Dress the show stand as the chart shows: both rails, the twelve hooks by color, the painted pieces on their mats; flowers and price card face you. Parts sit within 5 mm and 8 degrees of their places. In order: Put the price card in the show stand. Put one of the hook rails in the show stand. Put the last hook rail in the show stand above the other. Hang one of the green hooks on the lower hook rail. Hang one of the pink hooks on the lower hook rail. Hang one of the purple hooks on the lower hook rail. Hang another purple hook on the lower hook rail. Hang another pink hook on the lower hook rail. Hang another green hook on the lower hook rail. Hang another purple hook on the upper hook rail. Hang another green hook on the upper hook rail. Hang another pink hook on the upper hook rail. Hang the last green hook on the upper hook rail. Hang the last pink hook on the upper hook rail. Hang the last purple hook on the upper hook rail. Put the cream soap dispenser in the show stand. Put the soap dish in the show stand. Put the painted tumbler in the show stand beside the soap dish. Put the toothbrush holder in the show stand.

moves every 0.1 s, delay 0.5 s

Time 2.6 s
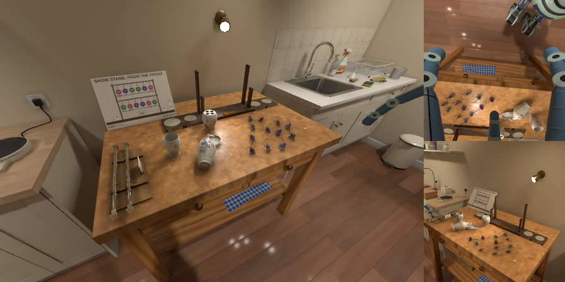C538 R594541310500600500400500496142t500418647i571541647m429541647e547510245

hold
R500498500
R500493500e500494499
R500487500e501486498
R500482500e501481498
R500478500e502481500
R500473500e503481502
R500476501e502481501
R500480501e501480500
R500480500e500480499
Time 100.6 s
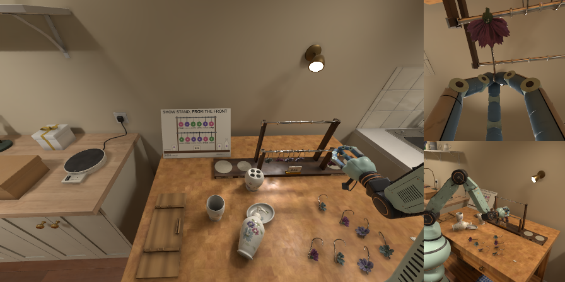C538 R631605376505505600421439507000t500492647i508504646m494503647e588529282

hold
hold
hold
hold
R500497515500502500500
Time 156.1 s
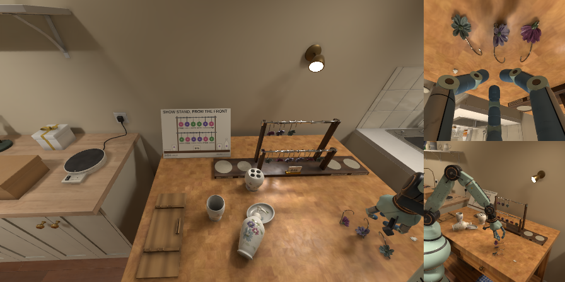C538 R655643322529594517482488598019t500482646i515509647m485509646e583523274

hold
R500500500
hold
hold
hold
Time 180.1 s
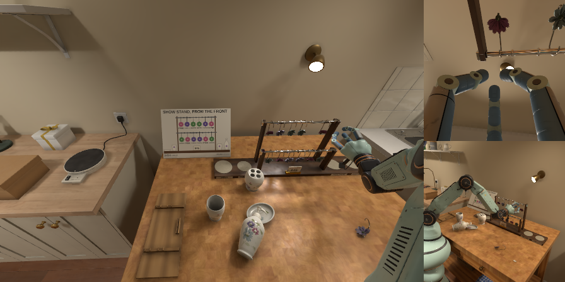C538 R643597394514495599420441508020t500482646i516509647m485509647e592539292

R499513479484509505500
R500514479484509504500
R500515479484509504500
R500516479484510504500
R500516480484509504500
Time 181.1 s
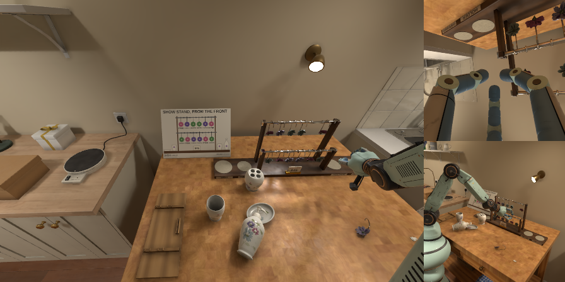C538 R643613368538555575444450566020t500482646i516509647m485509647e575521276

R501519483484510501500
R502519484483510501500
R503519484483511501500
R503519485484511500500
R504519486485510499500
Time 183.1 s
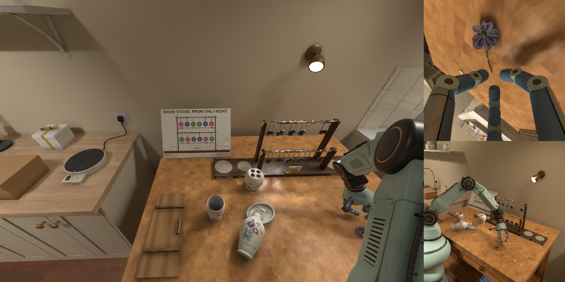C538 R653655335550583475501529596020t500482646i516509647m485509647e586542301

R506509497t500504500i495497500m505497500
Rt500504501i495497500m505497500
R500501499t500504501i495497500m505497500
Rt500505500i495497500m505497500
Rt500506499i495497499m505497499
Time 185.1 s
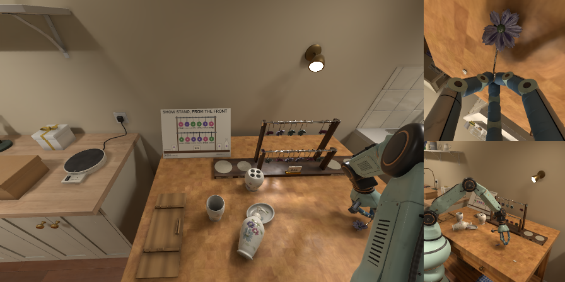C538 R660653333550583476506524597000t500491647i506503647m494503647e589544300

R491472514515489499500
R490472514515489498500
R489473514514490498500
R489472516515489498500
R489473517515489498500
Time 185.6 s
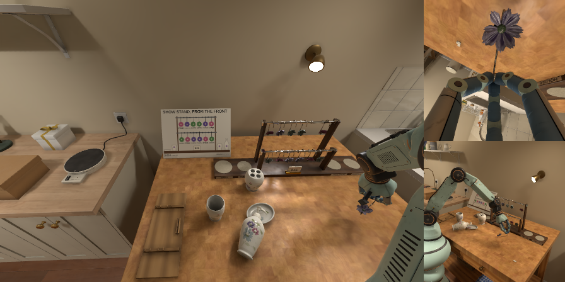C538 R656632340555583507490499599000t500491647i506503647m494503647e579527285

R488473518515489497500
R488474519514489497500
R488475519514489497500t500504498i497497499
R488474520514488497500
R488474521514488497500
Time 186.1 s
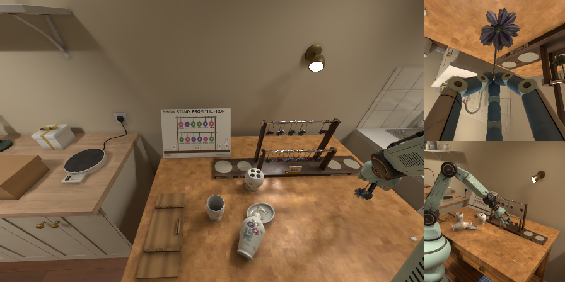C538 R651616350553574541470472591000t500491647i506503647m494503647e571518273

R488475522514488497500
R488476522514488497500
R488477523514488497500
R489477523514488497500i496497497m503497498
R490479522514488497500
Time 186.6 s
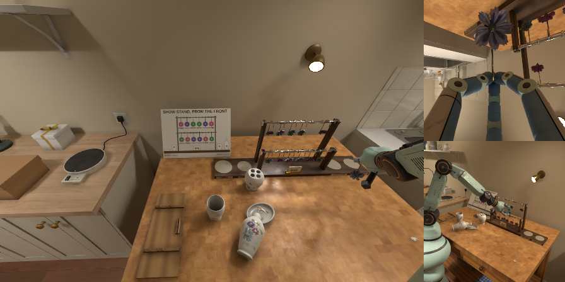C538 R644600361545557569450453572000t500491647i506503647m494503647e567515267

R491479523514488497500
R492481523514488497500
R492483523514488498500
R492483525514487497500
R492483527514488497500
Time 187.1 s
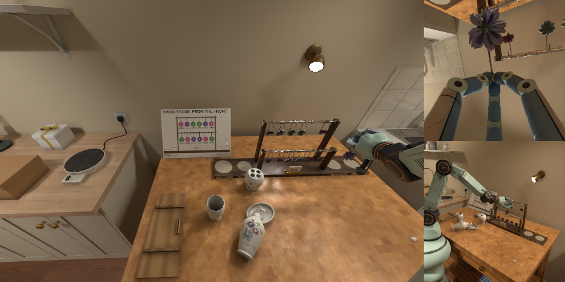C538 R637587374530534589433441545000t500491647i506503647m494503647e568515267

R493484531514488496500
R494485534514488496500
R495489534511491496500
R497493531507494496500
R498496518504497498500
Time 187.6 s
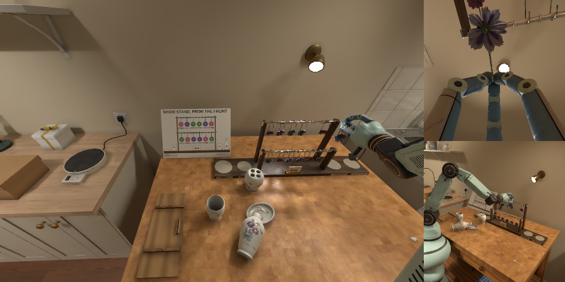C538 R631576388510509599423438513000t500491647i506503647m494503647e575520274

R499499505
hold
hold
R501497515500497501500
R500494531501495502500
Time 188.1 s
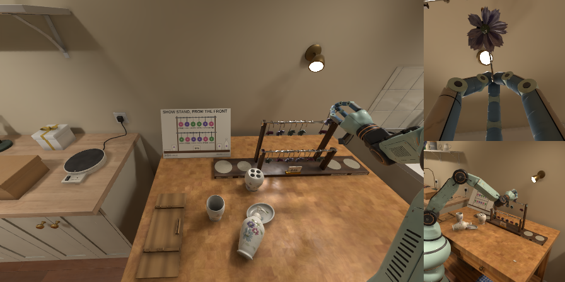C538 R628569405493490599419443488000t500491647i506503647m494503647e583530286

R500497539501495502500
R499500539501496501500
R499508535
R499516527
R499522517
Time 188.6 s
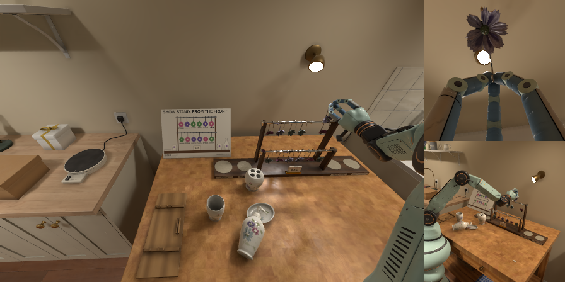C538 R628568410490489599420442485000t500491647i506503647m494503647e585532289

R500525508
R501525499
R500525493
R500523489
R501521487
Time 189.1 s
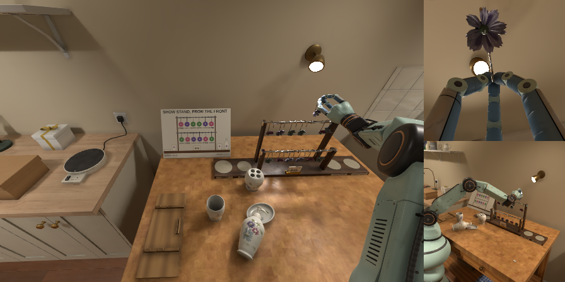C538 R627572427485488598421441481000t500491647i506503647m494503647e589545301

R501515483
R501510480
R500508480
R500509483
R501510489
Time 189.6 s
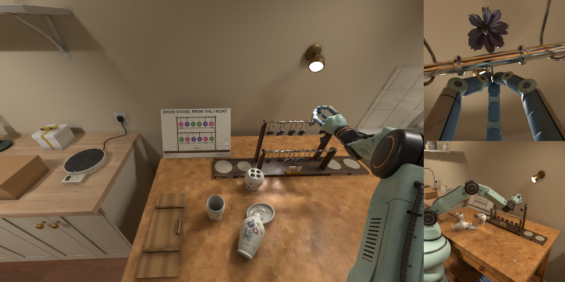C538 R627585425486487598421441481000t500491647i506503647m494503647e591550304

R501511494t500503498i498498498m502499498
R500508497t500501500i499499500m501500500
Rt500499500i501501500m499500500
R499501500t500497500i503502500m497501500
Rt500495500i504502500m495502500
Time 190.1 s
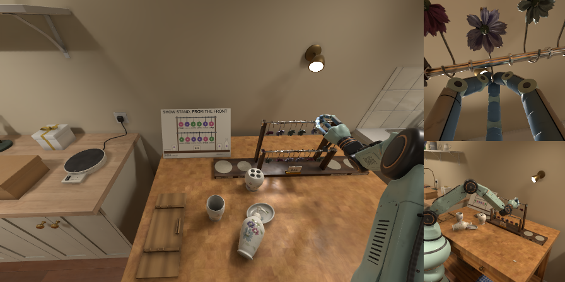C538 R628591416486487598421441481000t500491647i506503647m494503647e592547301

Rt500494500i506503500m494504500
Rt500496500i504503500m496503500
hold
Ri501501500
hold
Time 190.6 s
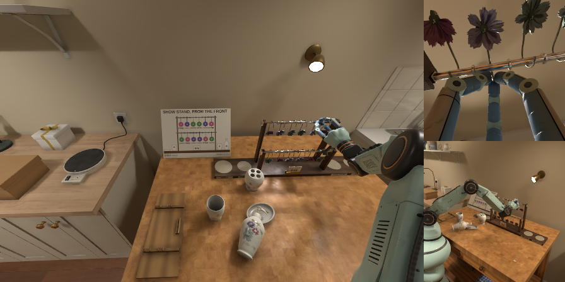C538 R628594414485487598421441481004t500488647i508504647m492504646e593548301

hold
hold
hold
hold
Rt500498500
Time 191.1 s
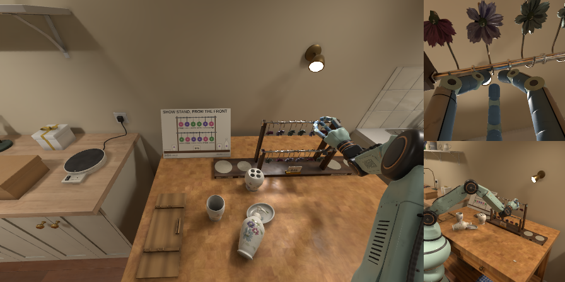C538 R628594414485487598421441481014t500485646i513507647m487507646e593548301

hold
hold
hold
hold
Rt500500501
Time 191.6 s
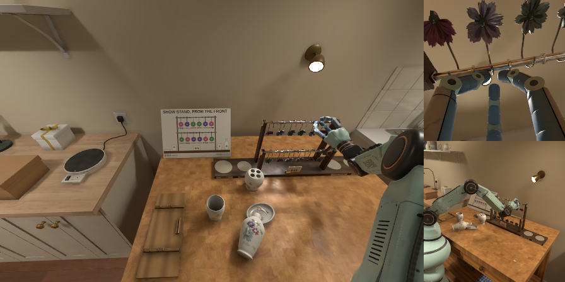C538 R628594414485487598421441481014t500485646i513507647m487507646e593548301

hold
R500500499t500496501i503502500m497502500
R500500488499501501500
R500500473t500498500
R492499461498504502500
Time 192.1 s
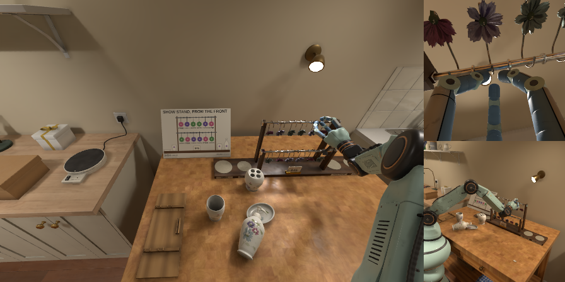C538 R628594414485487598421441481014t500484646i513507647m487507646e593548301

R481500457496507503500t500502499
R465503465496507502500
R453505477497505500500
R447506488498503499500
R446506496499501498500
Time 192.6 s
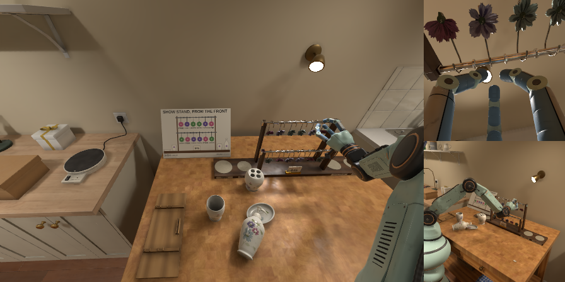C538 R628594406488489599422440483021t500480647i515509647m485509646e592545298

R446506502499500496500
R446505506499499495500
R447505511501499494500
R449505516502500493500
R461503522503500494500
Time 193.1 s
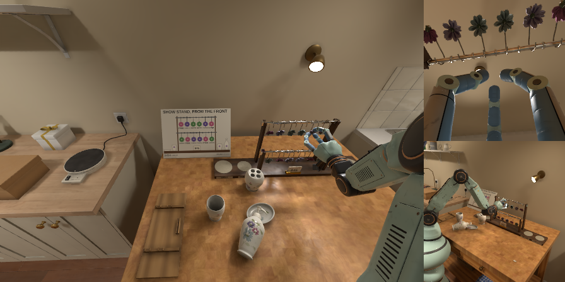C538 R606596393498494600422438494020t500482646i516509647m484509646e579530290

R474500527504499495500
R488500520503499497500
R497500508
hold
hold
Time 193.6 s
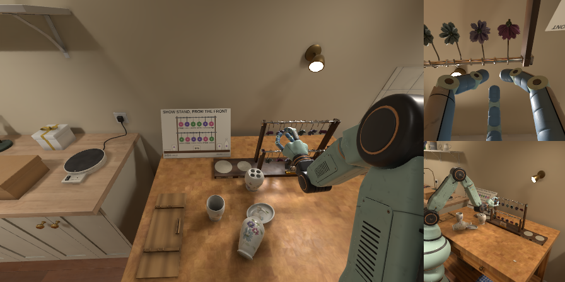C538 R577599399497493600415447494020t500482646i516509647m484509646e565529294

R499500505
R499500511
R499500512
R500500510
R500499509
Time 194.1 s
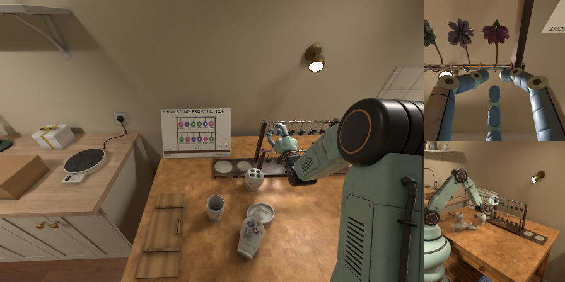C538 R572599405496489599414450491020t500482646i516509647m484509646e562532299

R500499508
R500499505
R500500502
hold
hold
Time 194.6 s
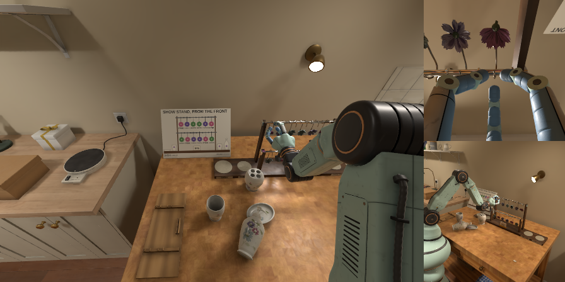C538 R572599410496489599414450491020t500482646i516509647m484509646e562533301

R498500500
R496500500
R495500500
R495500500
hold
hold
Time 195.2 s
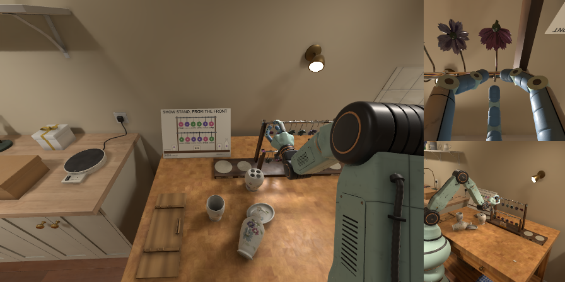C538 R572598412496489599414450491020t500482646i516509647m484509646e561534302

hold
R501500485
R502500470499501501500
R501499466495501506500
R499500470492501512500
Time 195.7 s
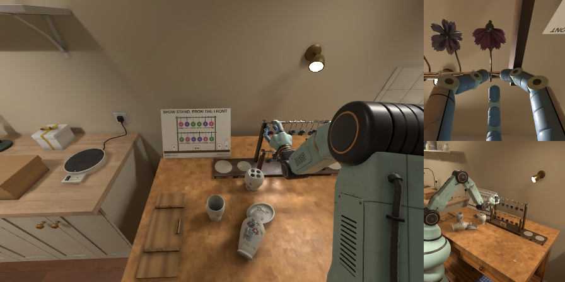C538 R570598412496489599414450491020t500482646i516509647m484509646e560534302

R498501477491502515500
R498502484491503516500
R498501487491503516500
R498501488492503517500
R497501489493503517500
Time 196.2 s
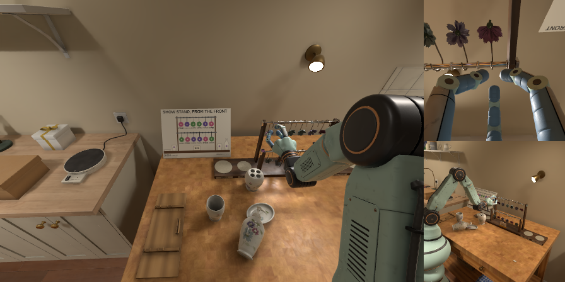C538 R570599400498494600417444495020t500482646i516509647m484509646e560529296

R497502490493504517500t500494500i505503499m495503500
R498501491493505516500t500482500i516509499m484509500
R498501491493505516500t500471500i525514500m475515500
R497501490493505517500t500464500i532518500m468518500
R497501490494505517500t500466500i531518500m469518500
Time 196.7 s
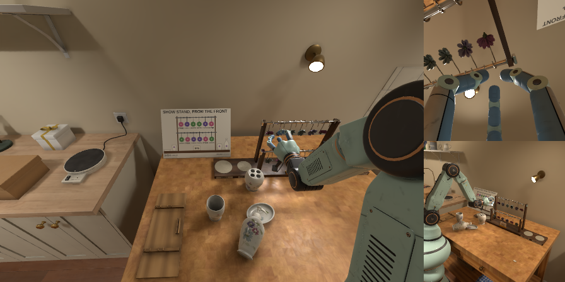C538 R569600392502510599438422509020t500482646i516509647m484509646e557521285

R497501491494505516500
R497502491494506516500
R497502490494507516500
R497502490494507516500
R497502490494507516500
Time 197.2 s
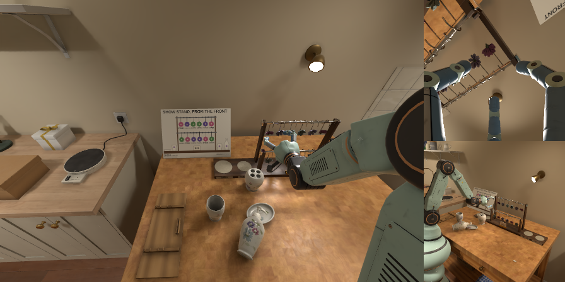C538 R568601386506524597467409524085t500448647i543525647m457525647e554517276

R497501491495507516500
R496502491495507516500
R496502490494508515500
R497502490494508515500
R497502490495508515500
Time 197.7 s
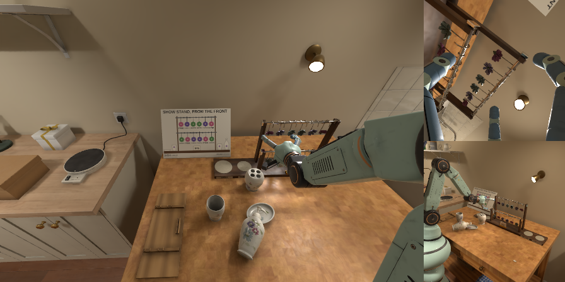C538 R566602381508536593500407536120t500432647i559534647m441534647e552514269

R496503490494509515500
R496502490494509515500
R496502490495510515500
R496503490495510515500
R496503490494510514500
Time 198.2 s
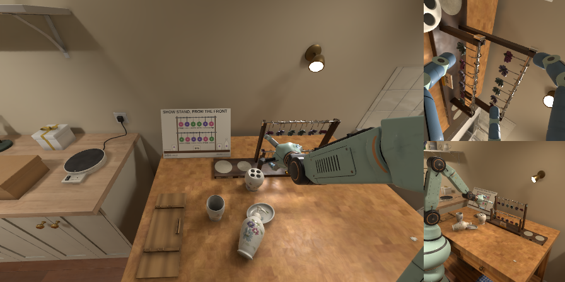C538 R565604375508548588533416543120t500432647i559534647m441534647e550512262

R496503490494510514500
R495502490494510514500
R495502490494510513500
R496503490494511513500
R496503490494511514500
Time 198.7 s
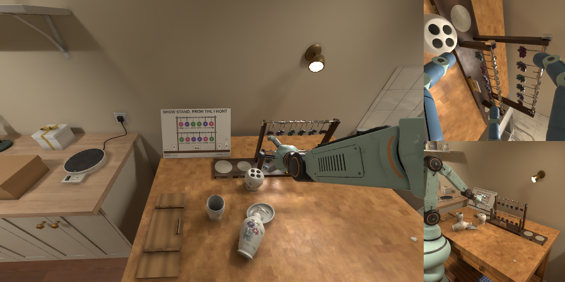C538 R562606369509558581563434541120t500432647i559534647m441534647e549510256

R495503490494512513500
R495503490494512512500
R495503490494512512500
R496503490493513512500
R496503491493513511500
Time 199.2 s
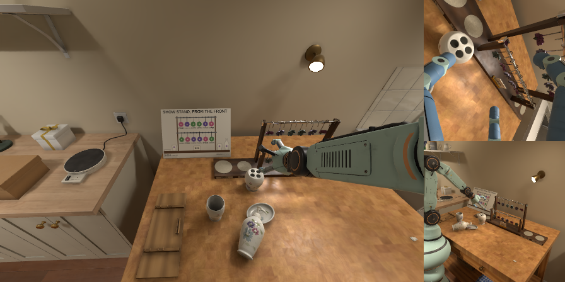C538 R560607363507569572585458532120t500432647i559534647m441534647e549510252

R495503491493513511500
R495504490493513511500
R495504490493513511500
R495503491493513510500
R495503491493513510500
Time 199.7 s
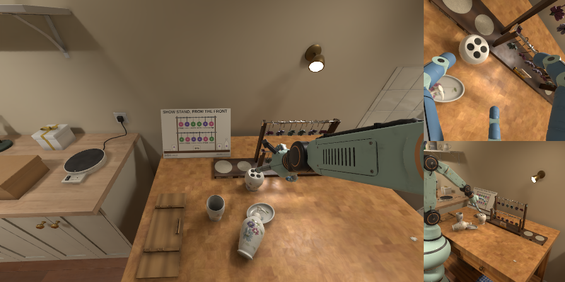C538 R557609358505579562597483514120t500432647i559534647m441534647e549509249

R495504490492513510500
R495504489492513509500
R495505489492514509500
R494505488491514509500
R493506486490513508500
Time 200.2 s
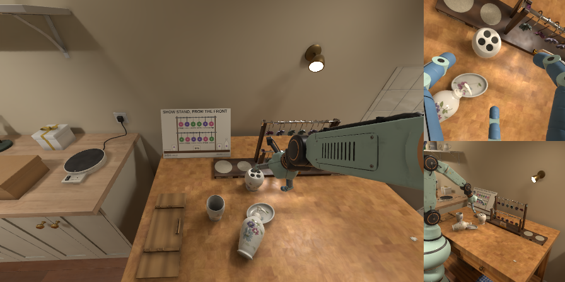C538 R554611352502587550599503490120t500432647i559534647m441534647e549509249

R492508483490513507500
R489511477488511506500
R485515470487508505500
R482520465489502503500
R480526460489497502500
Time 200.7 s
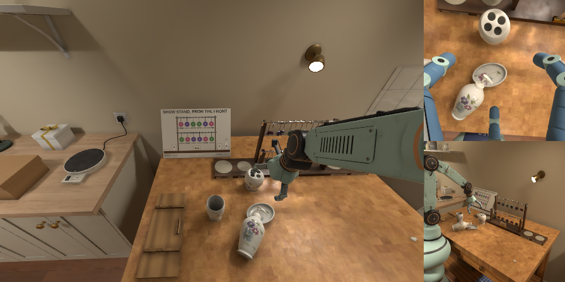C538 R551614345497593536591517463120t500432647i559534647m441534647e549509250

R481531462488494501500
R483535467487493500500
R488534478487495500500
R492531487488497500500
R496519494492499500500
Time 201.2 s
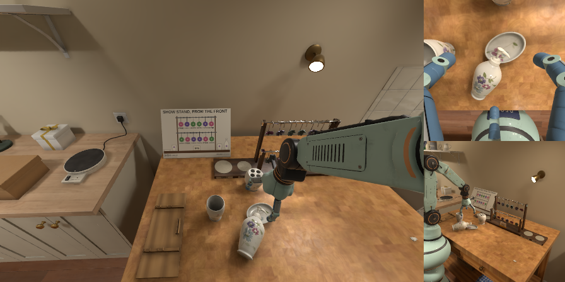C538 R543623329493598516584515448120t500432647i559534647m441534647e548509250

R499506498
hold
hold
hold
R498500501 B500499500
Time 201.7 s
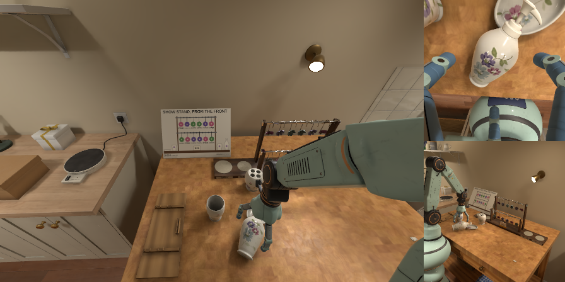C538 R536641315493599493588503453120t500432647i559534647m441534647e547512262

R497500500 B500497500
R495500500 B500495500
R493500499 B500493500
R491500499 B500491500
R490500499 B500489500
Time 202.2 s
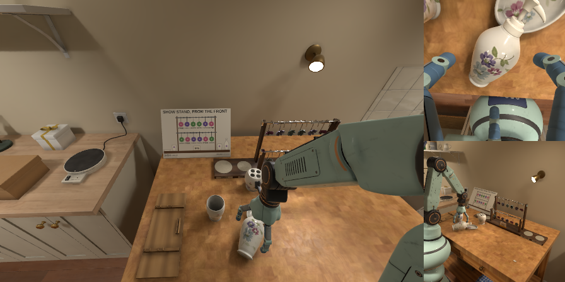C538 R536641315492599492588503453120t500432647i559534647m441534647e546512265

R489500499 B501488499
R487500499500499500500 B501487499
R485500500 B501486500
R484500499 B500485500
R485500498 B500484500
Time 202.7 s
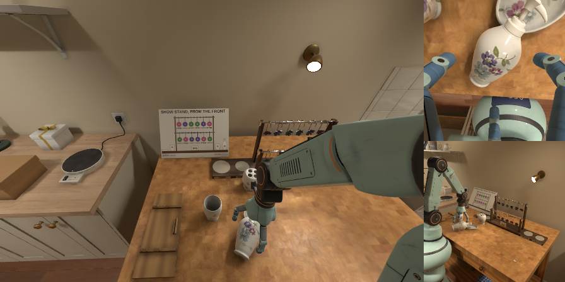C538 R532641315493599492588503453120t500432647i559534647m441534647e545512265

R485500498 B501484500
R485500499 B501484500
R485500500 B500485499
R485500499 B500486499
R486500498 B501487500
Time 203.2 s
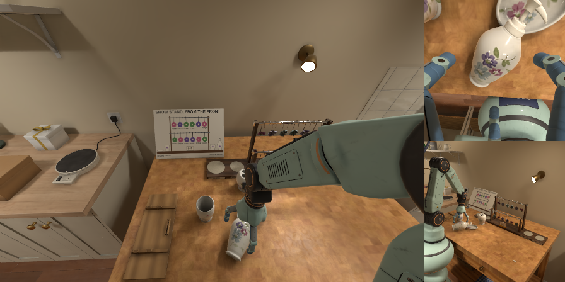C538 R524641314493599492589502454120t500432647i559534647m441534647e543513265

R488500499 B501488500
R488500500 B500489500
R490500499 B500490500
R493500498 B500492500
R495500499 B500495500
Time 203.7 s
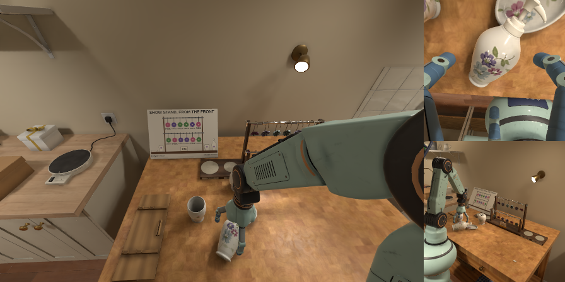C538 R516641313493599492589502454120t500432647i559534647m441534647e540513266

R496500500 B500497500
hold
hold
hold
R500513500
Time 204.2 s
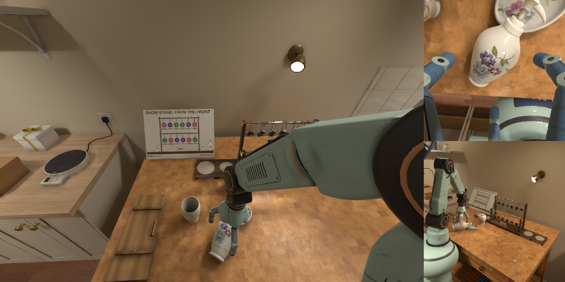C538 R511641313493599492589503454120t500432647i559534647m441534647e539513266

R501526500
R500531500
R499528499500501500500t500507500i495497500m504497500
R499523498t500513500i490494500m510494500
R500516499i490494500
R500509499t500507500i490494500m510495500
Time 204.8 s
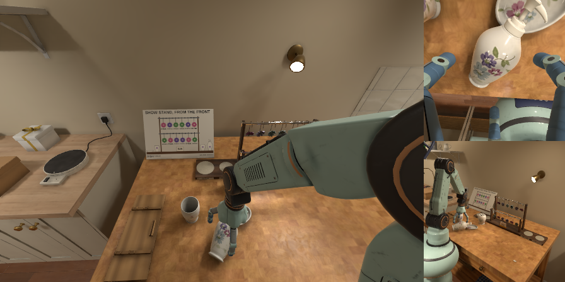C538 R510643313493599492589503454120t500432647i559534647m441534647e538514269

Rt500498500i501500500m510494500
Rt500492500i501500500m510494500
Rt500492500m510494500
Rt500506500i490494500m507496499
Rt500522499i474485497m521488495
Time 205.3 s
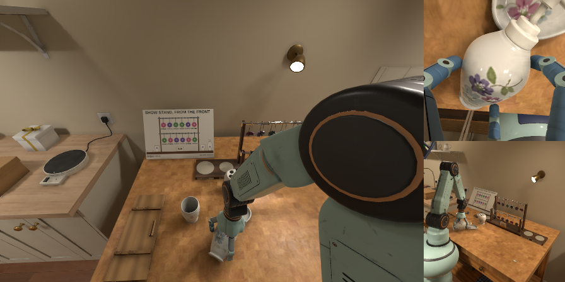C538 R510657312493599491588502453101t500442647i551530646m449529647e533519279

Rt500535496i461478490m533481488
Rt500535495i462477488m534478486
Ri466475489m529478488
Rt500535494m525478488
R500498500i469474489m525478489
